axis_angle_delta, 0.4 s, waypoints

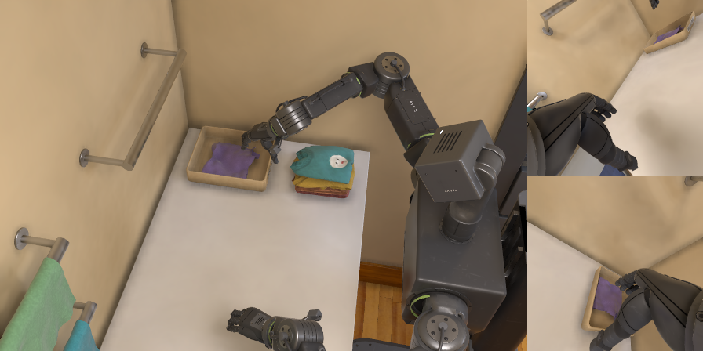R 520 -307 1023, -1 -6 -100, 93 -36 1, 81, tips 12 -11 103, 18 90 104, 4 89 105, -10 90 102, -23 87 86. L 434 180 970, 16 -8 -98, -87 46 -18, 73, tips 13 3 104, 17 -82 106, 3 -82 105, -11 -82 103, -23 -82 89. Base. Camera 302 730 2121, 13 -65 -75, -98 -20 0

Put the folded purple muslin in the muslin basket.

right position: -1.4 5.6 0.4; rotation: 0.16 -0.29 0.94 6.8; gripper: 8.0; thumb: 0.0 0.0 0.0; index: 0.0 -0.1 0.0; middle: -0.1 0.0 -0.1; little: 0.0 0.1 0.0
left position: 0.0 0.0 0.0; gripper: 8.1; thumb: 0.0 0.8 -0.1; index: 0.0 -0.7 -0.1; middle: 0.0 -0.7 0.0; ring: 0.0 -0.8 0.0; little: -0.1 -0.6 -0.3
base: 0.0 0.0 0.0
